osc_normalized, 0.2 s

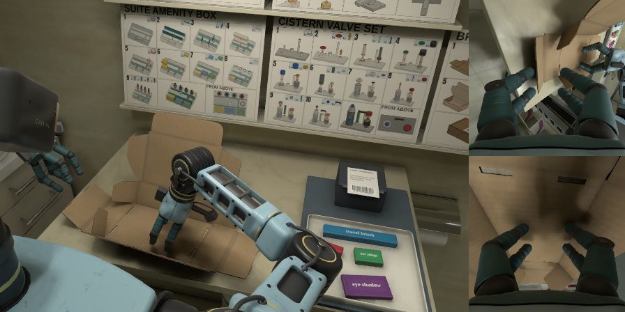R 482 13 24, 0 34 -94, -100 1 0, 53, tips 19 -35 131, 19 34 131, -19 35 131, -19 -34 131. L 531 291 93, -7 -67 -74, -8 -73 67, 38, tips 19 27 131, 19 -27 131, -19 -26 131, -19 27 131. Base. Camera -146 -289 690, 82 18 -55, 24 -97 2

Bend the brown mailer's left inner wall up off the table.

[0.000, 0.000, 0.000, 0.000, 0.000, 0.000, 0.32, -0.006, 0.002, -0.004, 0.000, -0.006, 0.000, 0.000, 0.000, 0.000, 0.000, 0.000, 0.000, 0.000, -0.011, -0.031, -0.019, -0.021, -0.007, 0.29, 0.000, 0.000, 0.000, 0.000, 0.000, 0.000, 0.000, 0.000, 0.000, 0.000, 0.000, 0.000, 0.000, 0.000, 0.000]
